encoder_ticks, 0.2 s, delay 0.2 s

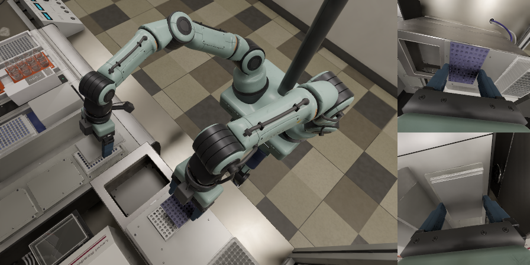R joints 17 42 44 56 -55 73 18, 569 -230 1002, 31 0 -95, 0 100 0, 87. L joints -42 33 -36 54 -5 79 10, 500 100 1130, 28 0 -96, -1 100 0, 67. Torso joints 306. Camera 582 175 1698, -35 -29 -89, -74 66 7
2241,2526,2551,2691,1427,2878,2253,87,1565,2423,1636,2668,1989,2945,2166,67,306

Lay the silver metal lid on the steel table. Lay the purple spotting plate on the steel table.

2439,2265,2619,3132,1525,2704,2363,80,1342,2144,1587,3095,1791,2823,2329,61,306
